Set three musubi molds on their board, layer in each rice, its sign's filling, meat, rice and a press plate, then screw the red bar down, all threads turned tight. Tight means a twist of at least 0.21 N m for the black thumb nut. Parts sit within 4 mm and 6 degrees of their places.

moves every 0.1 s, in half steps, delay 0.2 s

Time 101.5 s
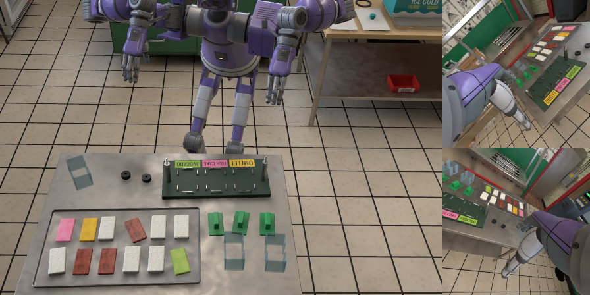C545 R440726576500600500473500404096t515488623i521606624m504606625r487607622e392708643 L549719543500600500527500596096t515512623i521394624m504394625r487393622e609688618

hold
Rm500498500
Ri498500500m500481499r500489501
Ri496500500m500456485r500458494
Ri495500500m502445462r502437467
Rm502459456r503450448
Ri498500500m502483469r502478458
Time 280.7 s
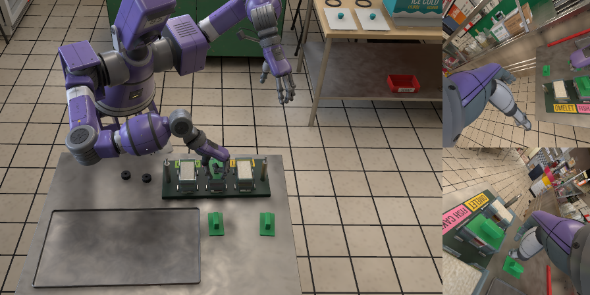C545 R506770493502597474600499507012t515528625i515566625m506543574r490540566e408739496 L548719542500600500450500587096t515512623i521394624m504394625r487393622e537688637

R501534416e512506503
R500534449500500500500
R500530478
R500520496
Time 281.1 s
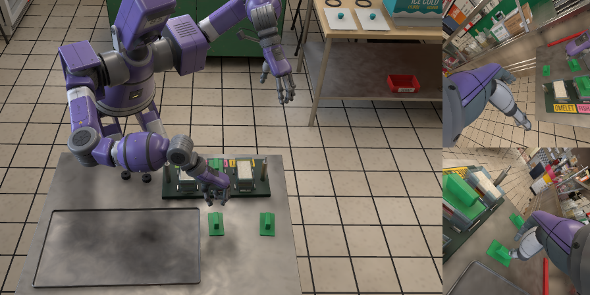C545 R506776473502597474600500508012t515528625i515566625m506543574r490540566e410740496 L548719542500600500450500587096t515512623i521394624m504394625r487393622e537688637

hold
hold
hold
hold
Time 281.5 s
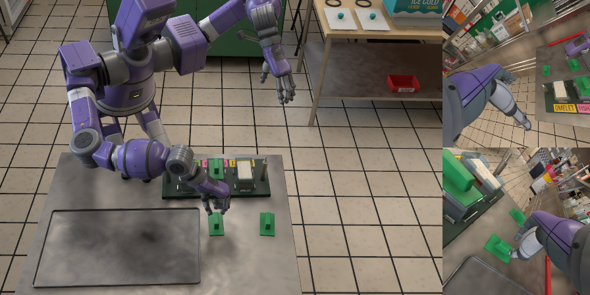C545 R506780470502597475600500508012t515528625i515566625m506543574r490540566e410742497 L548719542500600500450500587096t515512623i521394624m504394625r487393622e537688637

R500508500
R500518500t500504500i500498500
R500530500t500506500i500495500
R499536502500498500500i501495500
R499534502t500505500i501495500
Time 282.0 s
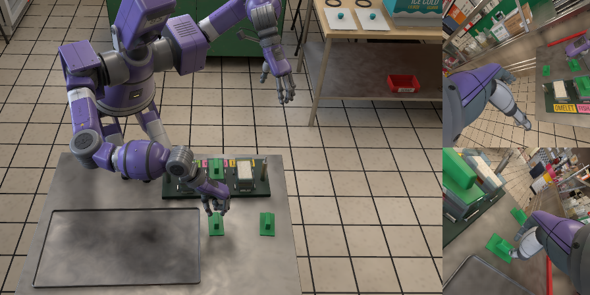C545 R506783470502597474600500507010t515529625i515565625m506543574r490540566e410743497 L548719542500600500450500587096t515512623i521394624m504394625r487393622e537688637

R500526500t500505500i501495500
R500514500t500503499i500497499
Rt501507497i501494497m500500498r500500499
Rt502512496i502490496m500500497r500500497
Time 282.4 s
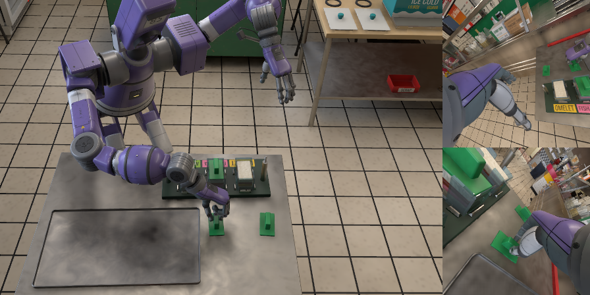C545 R506788470502597474600500508004t515533625i516561626m506543574r490540566e410747497 L548719542500600500450500587096t515512623i521394624m504394625r487393622e537688637

Rt502512496m500500497
Ri501490497m500500497r500500497
R500500500m500500497r500500497
R500496500i501489497m500500497
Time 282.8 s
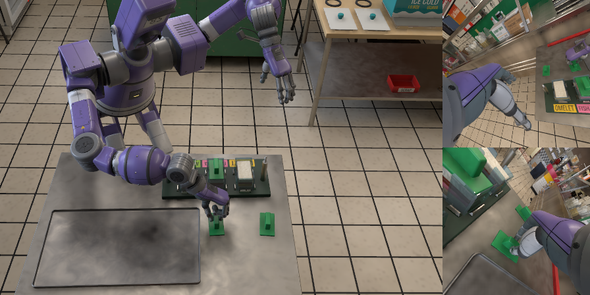C545 R506789470502597474600500508003t515534624i516560625m506544571r490540563e410747497 L548719542500600500450500587096t515512623i521394624m504394625r487393622e537688637

R501488498m500500497r500501497
R500476500
R499452502m500500497r500501497
R496430507
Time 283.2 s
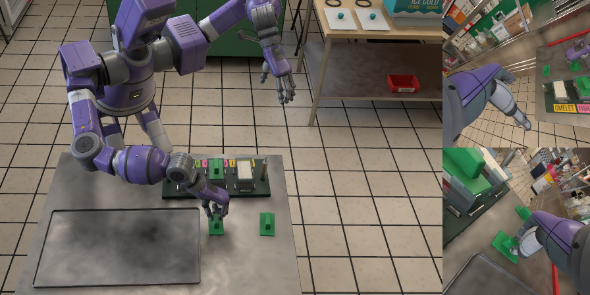C545 R506788470502597474600500508003t515534624i516560625m506544568r490540560e410747497 L548719542500600500450500587096t515512623i521394624m504394625r487393622e537688637

R486416524m500500497r500501498e483456489
R474418545500502500500e466456488
R461438566
R452456579m500501499r500501499
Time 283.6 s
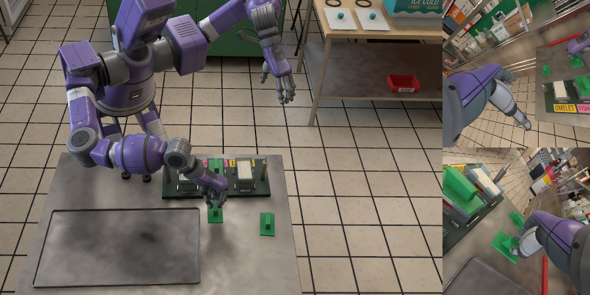C545 R504773474502597474600500508003t515534624i516560625m507544564r490542557e409741496 L548719542500600500450500587096t515512623i521394624m504394625r487393622e537688637

R448472588
R447478590502502501500
R446482592
R448484588e463486498
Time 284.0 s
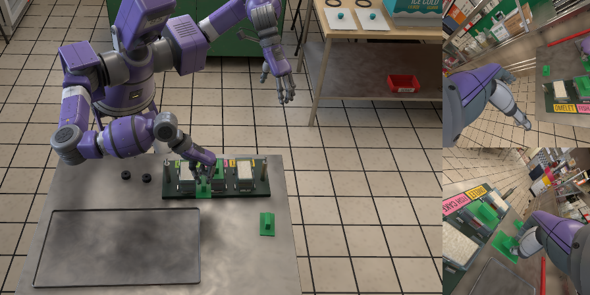C545 R494765490502596474600500507003t515534624i516560625m507545563r490543556e399736494 L548719542500600500450500587096t515512623i521394624m504394625r487393622e537688637

R452492581
R460504567502502501500
R477516542
R490520515
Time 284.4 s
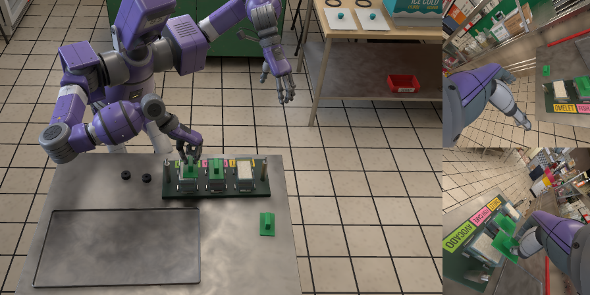C545 R484762507502597474600500506003t515534624i516560625m507545563r490543556e391734494 L548719542500600500450500587096t515512623i521394624m504394625r487393622e537688637

R498516504
hold
hold
R500500500
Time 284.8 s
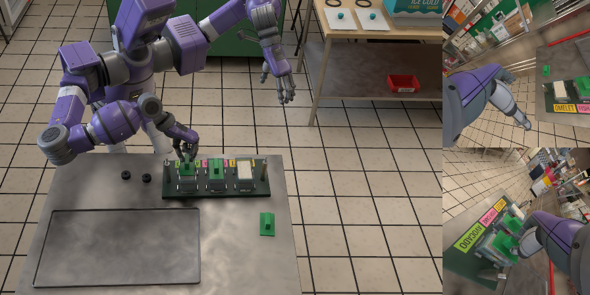C545 R482765511501597475600500505003t515534624i516560625m507545563r490543556e390736494 L548719542500600500450500587096t515512623i521394624m504394625r487393622e537688637

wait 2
R500510500498496499500
R500520500497494496500
R500528500
R498528499501498498500t501507498i501491497
R498518499t500503499i500497499
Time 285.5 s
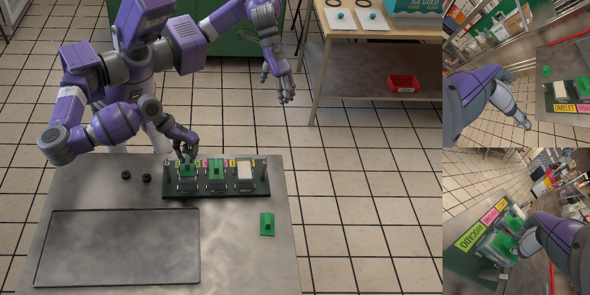C545 R482767511503596474600499508003t515534624i516560625m507545563r490543556e389738494 L548719542500600500450500587096t515512623i521394624m504394625r487393622e537688637

R500506500t500499500i500501500
Rt500499500i500502500
Rt500499500i500502500
Rt500498500i499502500
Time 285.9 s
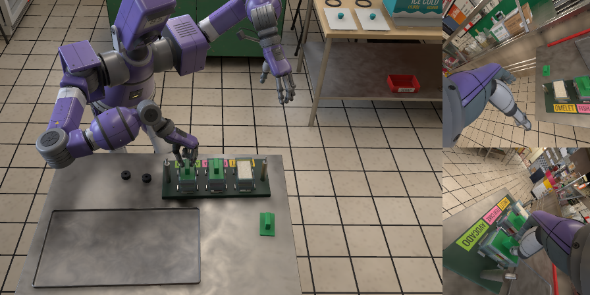C545 R482771511504596474600498509005t515533624i515561625m507545563r490543556e388740494 L548719542500600500450500587096t515512623i521394624m504394625r487393622e537688637

Rt500497500i499503500
Rt501497500i500502500m500500502r500499502
Rt500497500m500501504r500498506
Rt500498500i500501500m500500505r500497507
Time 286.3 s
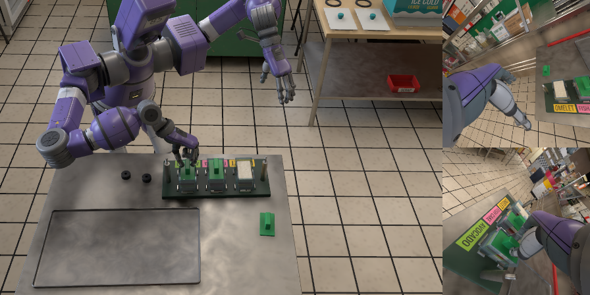C545 R482771511504596474600498509010t515530624i515565625m507545563r490543556e388740494 L548719542500600500450500587096t515512623i521394624m504394625r487393622e537688637

Rm500499507r500498506
Rm500499504r500500504
Rr500500503
R500498500m500500502
